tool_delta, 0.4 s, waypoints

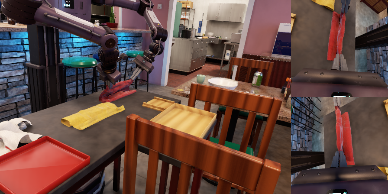R -153 298 992, -6 80 60, 79 40 -47, 2. L -46 294 1155, -56 80 -23, -78 -41 47, 2. Base. Camera 379, 3 33 94, 100 -8 0

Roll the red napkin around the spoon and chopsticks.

R500524501505498503501 L499472502496498498501 B500500500
